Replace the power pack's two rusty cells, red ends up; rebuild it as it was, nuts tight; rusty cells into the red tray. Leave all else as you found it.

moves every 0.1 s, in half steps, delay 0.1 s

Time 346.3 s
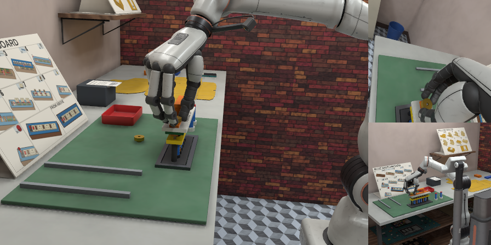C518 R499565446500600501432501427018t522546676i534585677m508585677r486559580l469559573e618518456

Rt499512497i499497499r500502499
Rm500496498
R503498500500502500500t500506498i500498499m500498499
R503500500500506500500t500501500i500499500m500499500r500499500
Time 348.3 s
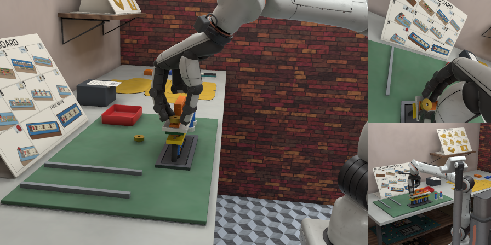C518 R499565446500600500422500562028t522542677i534591678m509591678r486558592l470556584e627518457

hold
Rt500502500i500497500m500498500
R501500501t500505500i500495500m500495500
R501502501500498500500t500501500i500499500m500499500
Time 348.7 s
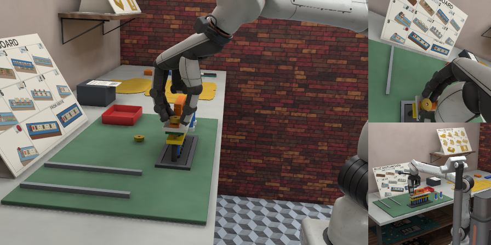C518 R499565446500600500422500562022t522544677i534588678m509588678r486558594l470555585e626518456

R501502501500494500500t500508498i499496499m500497499r500500498l500500499
R500500503500488500500t501515495i499492497m499494497r500500496l501500496
R501500504500464500500t502521493i499489496m499491496
R503500503500438500500t502521494m499491497r499500496l501501496
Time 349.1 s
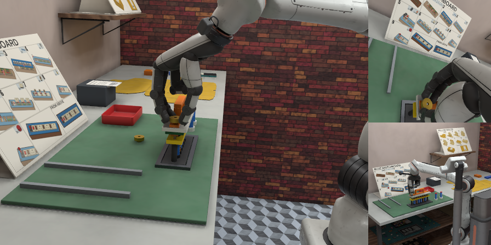C518 R499565446501600500414501550017t523547675i534586677m508586676r486557590l470555581e629518457

R503498503499430501500t501522493i498490497m500491497r499500496l501501496
R500498503499432501500i498490497r500500496
R500498503499436501500t499519494m500492497r500501496l500501497
R500498503499440501500t499517494i498491497m500493497r500501496l500501497
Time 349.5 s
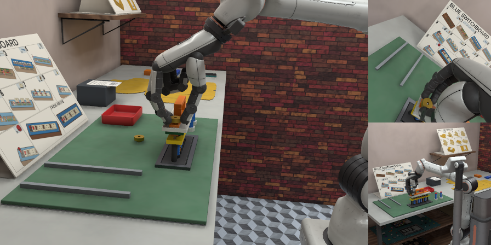C518 R499565446502600501400502502016t523548676i534585677m508586677r486557586l470557577e633518456

R500498503497438503500t499516495i498492498m500494498r500501496l500501497
R499498501497440503500t499514496i498493498m500495498r500501496l500501497
R499498501499438501500t498514496
R500498500499436499500t498513496i499494498m500495498r499502498l500501498
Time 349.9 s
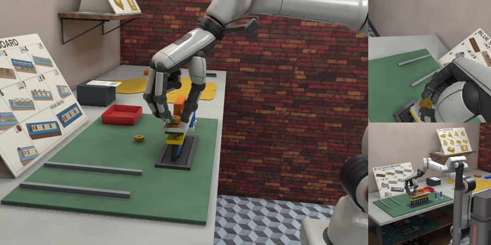C518 R499565447501600501413501451017t523548676i533586678m508586677r486559581l469558573e628518455

R501498501499434499500t498512496m500496498l500501499
R499498501497446500500i499495498r499502499
R499498501497472500500t498511496
R500498500t499512496
